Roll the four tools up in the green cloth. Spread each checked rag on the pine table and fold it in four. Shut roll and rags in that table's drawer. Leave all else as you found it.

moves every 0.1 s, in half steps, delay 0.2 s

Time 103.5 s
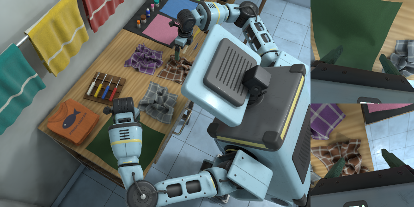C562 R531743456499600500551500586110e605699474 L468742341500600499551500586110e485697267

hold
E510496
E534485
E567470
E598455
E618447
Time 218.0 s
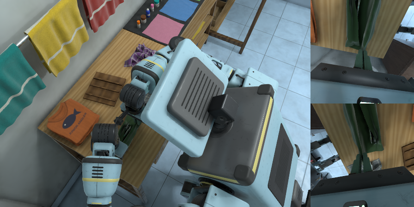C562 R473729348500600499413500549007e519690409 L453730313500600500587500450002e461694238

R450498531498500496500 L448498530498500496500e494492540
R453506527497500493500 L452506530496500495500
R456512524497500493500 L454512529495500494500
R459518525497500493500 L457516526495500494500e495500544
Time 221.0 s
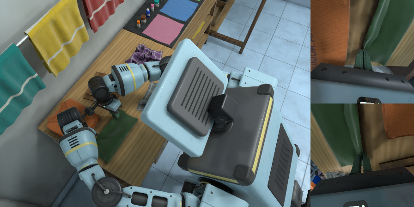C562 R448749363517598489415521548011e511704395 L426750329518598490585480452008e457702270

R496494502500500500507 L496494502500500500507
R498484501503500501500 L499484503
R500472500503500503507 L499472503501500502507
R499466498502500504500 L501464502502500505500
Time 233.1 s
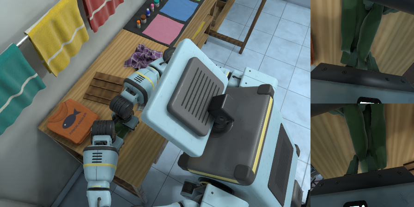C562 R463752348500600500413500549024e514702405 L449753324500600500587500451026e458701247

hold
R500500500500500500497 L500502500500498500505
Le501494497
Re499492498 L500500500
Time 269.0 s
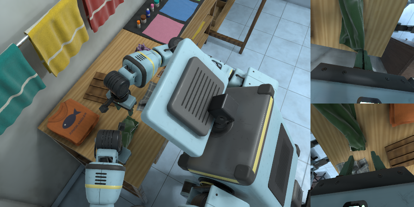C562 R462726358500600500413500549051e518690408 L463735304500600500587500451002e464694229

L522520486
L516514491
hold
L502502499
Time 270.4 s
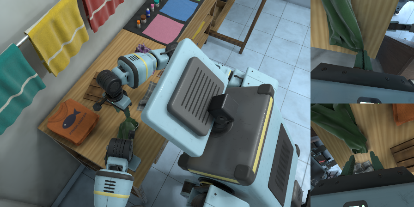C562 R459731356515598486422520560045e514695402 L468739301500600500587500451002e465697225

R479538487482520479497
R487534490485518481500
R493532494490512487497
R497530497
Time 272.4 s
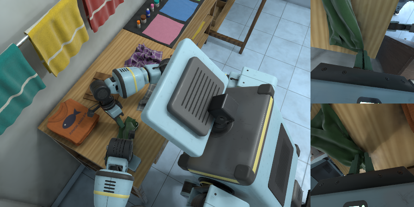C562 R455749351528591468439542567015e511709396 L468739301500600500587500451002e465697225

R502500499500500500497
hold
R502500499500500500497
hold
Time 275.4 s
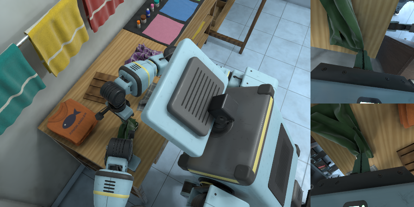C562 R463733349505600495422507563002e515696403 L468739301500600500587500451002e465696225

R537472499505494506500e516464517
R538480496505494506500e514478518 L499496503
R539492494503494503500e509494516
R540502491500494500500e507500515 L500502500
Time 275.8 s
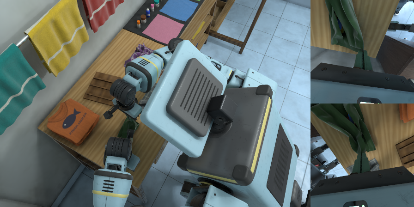C562 R471726349500600500419500559002e518689407 L467738302500600500587500451002e464697226

R543510488499496498500e507502515 L501506497
R546512486500496500500e506502513 L503508497
R547514483500494500500e504502509 L505510496
R544518485 L505512496
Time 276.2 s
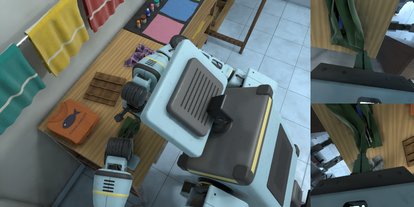C562 R481728346499600500417499556002e520689411 L467739301500600500587500451002e464697226

R541526484499496498500 L503514497
R538532483 L503516497
R536542482500496500500 L503522497
R536548482500496500500 L503526497
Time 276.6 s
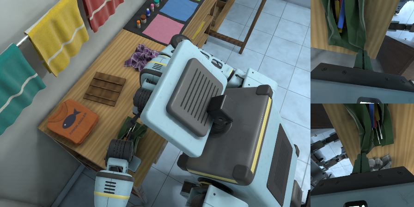C562 R491735342500600500415500553002e520691412 L468742300500600500587500451002e464699225

R533548485500496500500 L503526497
R529544487500496500500 L505522498
R522534490 L504518498
R514524492499498498500e498508501 L502512499
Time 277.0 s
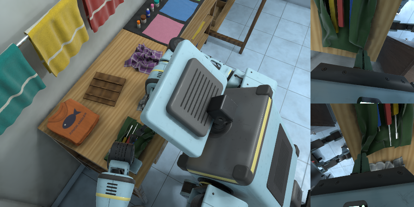C562 R498745339499600500414499550002e519696413 L469748300500600500587500451002e464702224

R506512495e499500498 L500506500
R502502499500498500500
hold
hold
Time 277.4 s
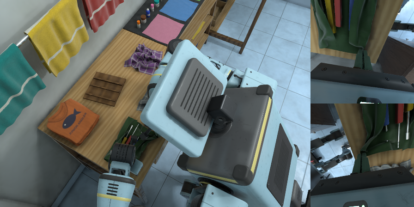C562 R499747338500600500413500549002e519697412 L469749300500600500587500451002e465702223

hold
hold
R500508500 L502504499
R503514501 L502510499
R504516500 L502512499
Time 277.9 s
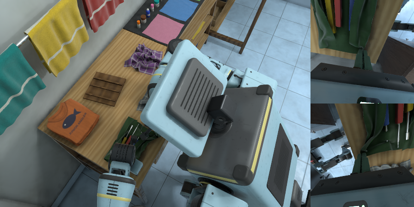C562 R499748338500600500413500549002e519697413 L470749300500600500587500451002e465703223

R504514500500500500509 L502510499500500500509
R504510498 L501506497
R504502498500500500518 L501502497500500500511
L502498499
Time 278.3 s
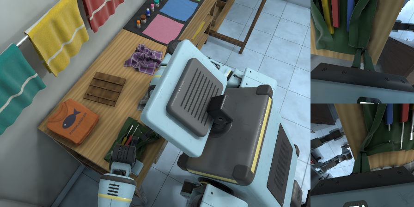C562 R500750338500600500413500549011e518699413 L470751299500600500587500451011e465704223

R502494499 L502494499500500500503
R500484500 L502484499
R498472501500500500503 L500472500500500500503
R499460503 L501458502
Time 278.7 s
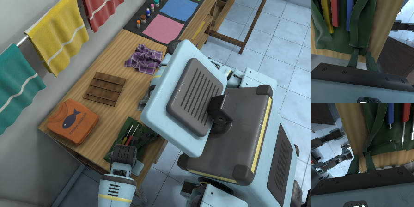C562 R500749338500600500413500549020e519698413 L470750299500600500587500451023e465703223

R499454503e503486501 L501448502500500500504e501470508
R497456503e506472499 L499450503e502476504
R495464504500500500503 L498460505e500478511
R489476509495500502500 L494476511504500498500
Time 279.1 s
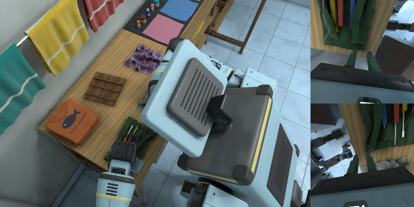C562 R500738339500600500413500549026e520693413 L470739300500600500587500451030e465698224

R481486517488500508500 L492486521507500497500
R469490525484500509500 L484490533510500493500
R463492530484500509503 L478492540510500493500
R460494533486500508500 L477494541510500493500
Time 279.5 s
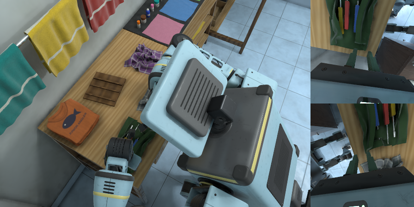C562 R496735342495600492413500549026e523694418 L468735304503600505587500451030e464697226

R463494530486500508500 L478494540511500495503
R469496523484500509500 L483494531509500496500
R478498514486500508500 L488498523509500496500
R490498507 L494500511
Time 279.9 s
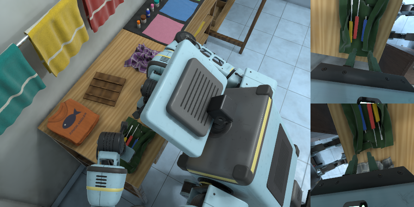C562 R487734349488597480413500549029e527699426 L463734313508599513587500451033e462698231

hold
R500500500498502501500 L500498500502500499500
hold
R500500500500500500500
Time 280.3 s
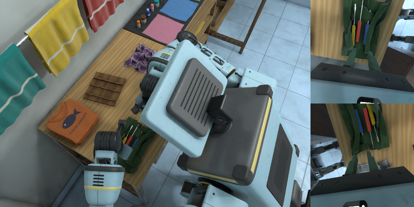C562 R486734349486597478413499550029e528700427 L463734314509598515587500451033e462698231

hold
hold
hold
R491508491508500494491 L497510497493500503488
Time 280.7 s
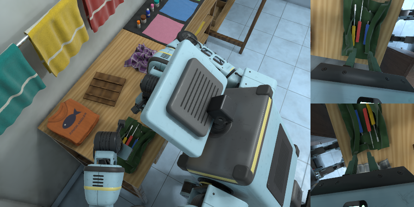C562 R486734349487597478413499549029e528700427 L463734314509598515587500451033e462698231

R482516479517500490481 L495520494488500508478
R472524467519500489500e458480435 L491530491488500508500
R467530460519500489490 L491538491488500508488
R469532465521500488500 L492542492486500508500e496500511
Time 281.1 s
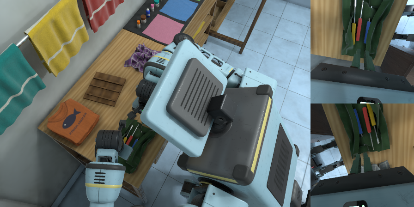C562 R483737345493599487413500549010e522697419 L462738313505600509587500451011e461699233

R478530475519500489500 L493540494488500508500
R490526487511500495500 L497534497493500503500
R497524497 L500532500496500502500
R500522500 L501530502
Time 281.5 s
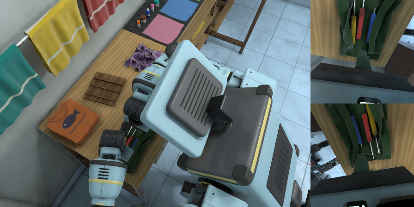C562 R478744339500600500413500549000e515697406 L460747311500600500587500451000e460700235

R500522500 L502528499
R502520499 L501522497
R504516498 L502514499
R507514497 L507506497
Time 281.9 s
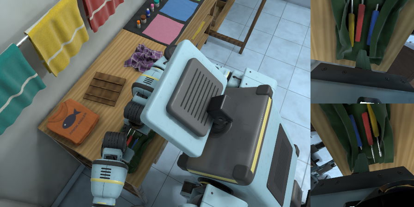C562 R478749339500600500413500549000e515700406 L461753311500600500587500451000e460703235

R512514492 L514502492
R519510489 L520500487
R525508487 L524500485
R524504485 L526500484
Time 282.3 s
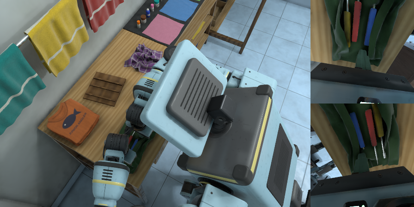C562 R481751337500600500413500549000e515701406 L464753309500600500587500451000e461703233

R524502485 L526500484
R524500485 L526500484
R524500485e499490494 L528500485
R526500484 L529500483
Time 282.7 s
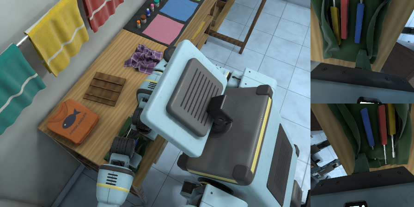C562 R486752335500600500413499550000e515702406 L469753306500600500587500451000e462704230

R528500485 L531500482
R528502485 L531502482
R526500484 L529500483
R524500485 L529500483
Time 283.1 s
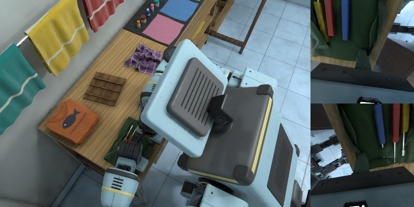C562 R492752331500600500413500549000e514700405 L477753302500600500587500451000e463703227

R523500488 L528500483e506492489
R523500488 L524500485
R521500488 L522500486
R517498488 L519500489
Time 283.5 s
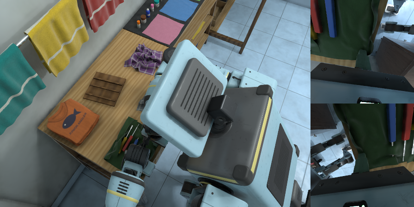C562 R497752328500600500413500550000e514701403 L482753299500600500587500451000e464703224

R514500492 L516500491
R508500494 L510500493
R505498498 L507498497
R502492499 L504490498
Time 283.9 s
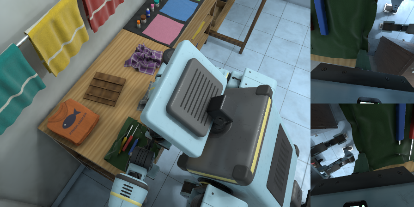C562 R500752326500600500413500549000e513700402 L485753297500600500587500451000e465703223

R501482502e503486503 L502482499
R502470504e505476502 L500470500
R502462505 L500462500
R502462505 L500464500
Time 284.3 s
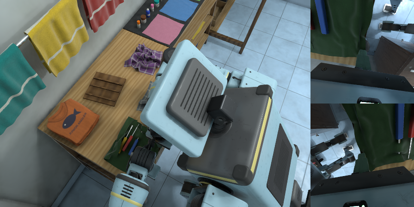C562 R500748327500600500413500549000e514697402 L486749296500600500587500451000e465700223

R501468506 L499468503500500500510
R495478513495500502500 L492474512502500499509
R486484522488500508500 L482480523503500497515
R473490534484500509500 L471484537505500496500
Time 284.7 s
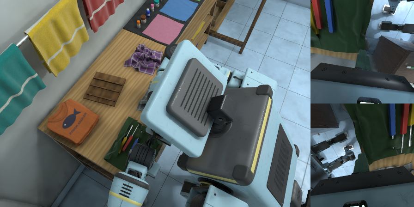C562 R500740329498600497413500549000e515694404 L485741298500600501587500451008e465697224

R464490542484500509500 L461486550505500498512e487494530
R459492547486500508500 L457488556505500498500e486492537
R461492546486500508500 L456490554505500498508
R467494534484500509500 L466494541505500498500
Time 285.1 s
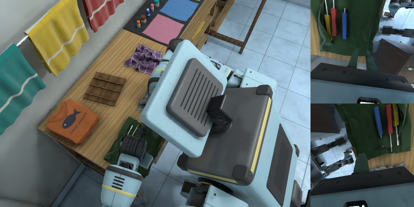C562 R492738338491599486413499549000e520698416 L476738309503600505587500451029e463696230

R477496521486500508500 L476496530505500498500
R489498509 L489496516
R497500503496500502500 L497500503
hold
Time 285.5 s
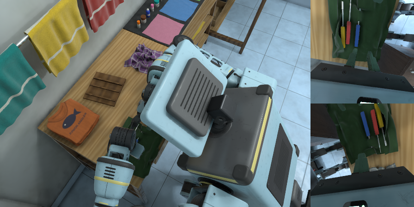C562 R488738342487597478413499549000e525702423 L472738314505600507587500451030e461697235

R500500500
R499500498 L500500500500500500497
R493504494499498503500 L496504506498496501500
R487510490495498504500 L492510512498494501500
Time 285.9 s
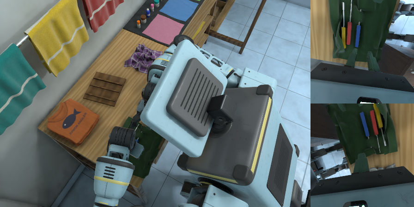C562 R488738342487596477413500549000e525702424 L472738314504600507587500451027e461697235

R484516488494498505500 L489516516498494501500
R480520485494498505500 L487522519496492502496
R480522485494496505500 L488524518496492502500
R484526489495496504500e497516497 L491526515498494501500
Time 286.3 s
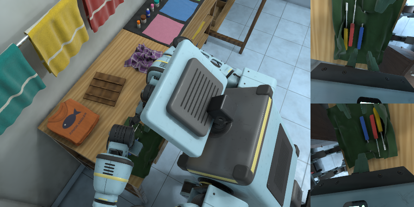C562 R484741339483595473412498547000e524705423 L469742318503600505590499456023e460698239

R491526495e502510504 L494528507500496500500
R499528498498500501500 L499530503
R500530500 L500532500
R500532500 L500534500
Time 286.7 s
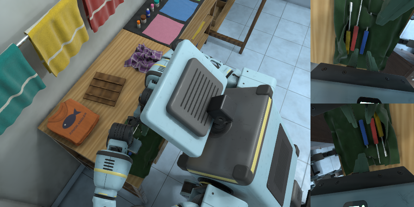C562 R482747338482594470411498546000e524709423 L468748320503600505591499458023e459700241

R500524500 L500526500
R502516499 L500518500e500502500
R500508500
hold
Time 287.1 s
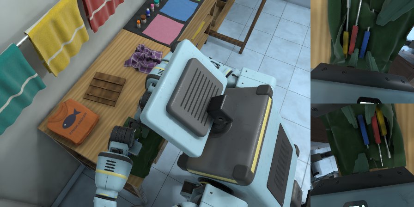C562 R482752338482594470411498546000e524712423 L468753320503600505591499458023e459703241

hold
L500500500500500500494
hold
L500500500500500500494
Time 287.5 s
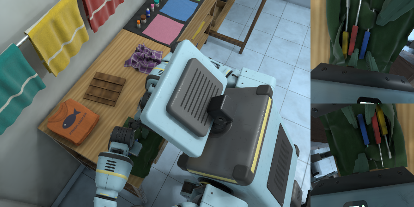C562 R482752338482594470411498546000e524712423 L468753320503600505591499458017e459703241

hold
L500500500500500500496
hold
L500500500500500500496
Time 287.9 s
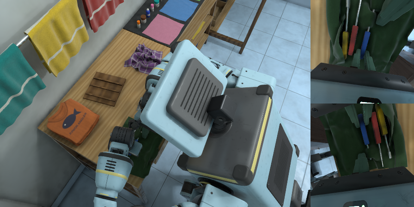C562 R482752338482594470411498546000e524712423 L468753320503600505591499458012e459703241

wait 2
L499500498
L498500495
L496500491
L495500489
L493500485
L492500482
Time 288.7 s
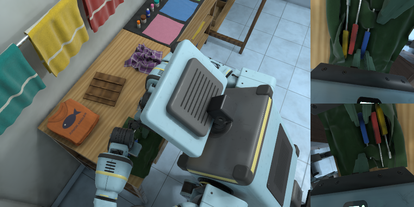C562 R482752338482594470411498546000e524712423 L468753318503600505591499458012e459703239

L491500480
L490500478
L490500478
L489498476
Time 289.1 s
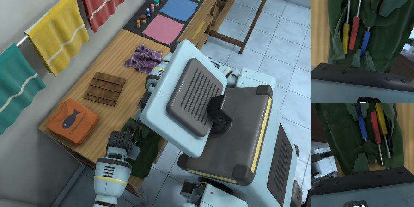C562 R482752338482594470411498546000e524712423 L466753314503600505591499458012e460704234

L489498476
L489500474
L488500477498500501500
L488500477
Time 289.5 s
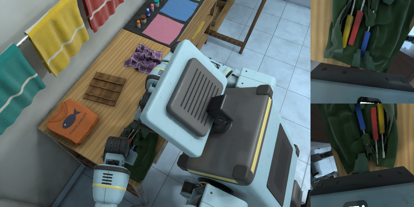C562 R482752338482594470411498546000e524712423 L464753309503600505591499458012e462704229

L491500480
L492500482
L493498484
L494498487e506494489
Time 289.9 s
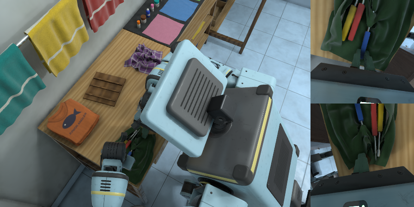C562 R482752338482594470411498546000e524712423 L461753304503600504591499458012e463705225

L496500491
L498500495
hold
hold
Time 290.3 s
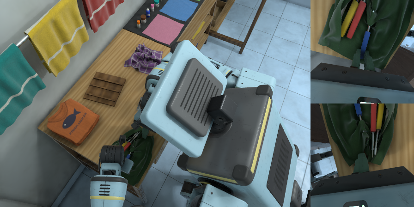C562 R482752338482594470411498546000e524712423 L460753302503600504591499458012e464704223

hold
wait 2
R500492500502500499510
R500482500502500499513
R500470500502500499500
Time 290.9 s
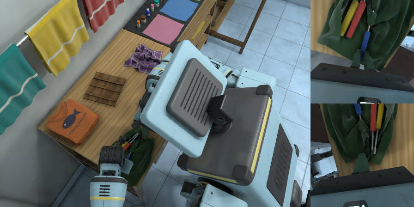C562 R482751338483594471411498546010e524712423 L460753302503600504591499458012e464704223

R500464500503500497507
R497466499
R497472497504500498504
R495480494505500498500
